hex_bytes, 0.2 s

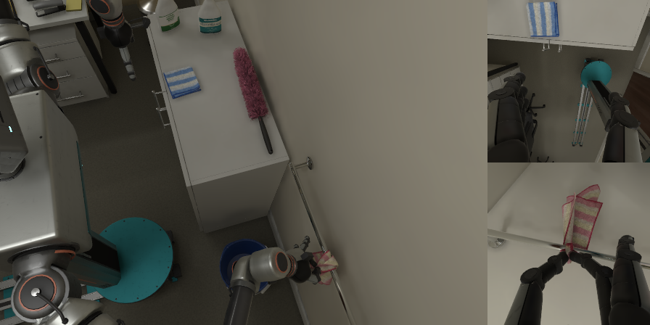R 258 1053 128, 66 75 7, -38 26 89, 0, tips 0 -9 145, 23 84 143, 0 8 146, -23 84 143. L -329 894 751, 0 100 0, 29 0 -96, 126, tips 0 76 145, 23 -74 147, 0 -74 147, -23 -74 147. Camera 2115, 4 92 40, 100 -5 0

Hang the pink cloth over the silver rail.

95287E9398088277ECFFF800800800800800800800800800800800800802800800800800800000800800800800800800800800800800800800
